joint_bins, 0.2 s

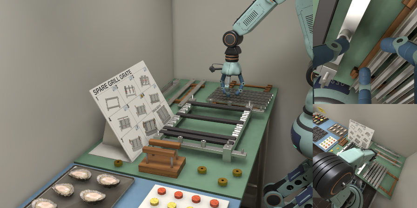R joints 17 3 126 10 42 84, 328 -87 96, 1 6 -100, -32 -95 -7, 46, tips 0 -31 146, 27 16 147, -27 16 147. Torso joints 230. Base. Camera 424 1450 664, 15 -91 -38, -99 -15 -4

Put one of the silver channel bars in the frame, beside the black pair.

157 129 129 134 130 95 83 128 128 128 128 128 128 128 128 128 128 128 128 128
